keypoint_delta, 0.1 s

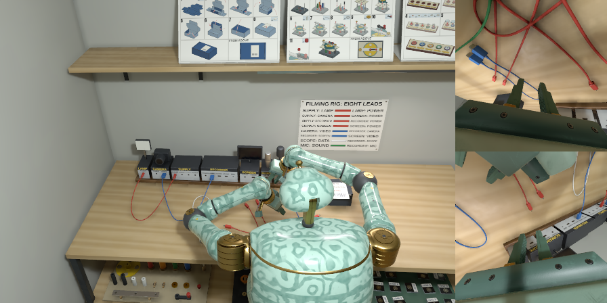R 157 1110 1376, -39 86 33, -91 -42 1, 21. L 175 1187 1258, 45 86 26, -64 10 76, 30. Base. Camera 1262, -3 57 82, 100 4 0

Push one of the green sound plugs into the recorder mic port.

R501500500 L551499466521497489505498478 B500500500
